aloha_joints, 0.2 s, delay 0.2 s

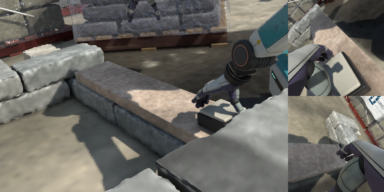R joints 55 54 -58 114 -161 64 -118, 589 -207 373, 0 0 -100, 100 0 0, 93, tips 15 -10 122, 21 103 119, 4 105 123, -13 105 119, -28 101 98. L joints 9 56 -47 102 13 -12 14, 322 224 180, 0 -1 -100, -70 72 0, 93, tips 15 23 115, 21 -116 111, 4 -118 115, -12 -118 111, -29 -115 88. Torso joints 18. Camera 370 986 607, 19 -88 -42, -98 -15 -13
[0.149, 0.985, -0.817, 1.787, 0.230, -0.203, 0.253, 1.00, 0.015, 0.023, 0.115, 0.021, -0.116, 0.111, 0.004, -0.118, 0.115, -0.012, -0.118, 0.111, -0.029, -0.115, 0.088, 0.966, 0.934, -1.011, 1.996, -2.806, 1.112, -2.061, 1.00, 0.015, -0.010, 0.122, 0.021, 0.103, 0.119, 0.004, 0.105, 0.123, -0.013, 0.105, 0.119, -0.028, 0.101, 0.098, 0.018]

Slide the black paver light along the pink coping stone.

[0.067, 1.069, -0.729, 1.956, 0.222, -0.284, 0.295, 1.00, 0.015, 0.023, 0.115, 0.021, -0.117, 0.111, 0.004, -0.118, 0.115, -0.012, -0.118, 0.111, -0.029, -0.113, 0.089, 0.966, 0.934, -1.011, 1.996, -2.806, 1.112, -2.061, 1.00, 0.015, -0.010, 0.122, 0.021, 0.103, 0.119, 0.004, 0.105, 0.123, -0.013, 0.105, 0.119, -0.028, 0.101, 0.098, 0.018]
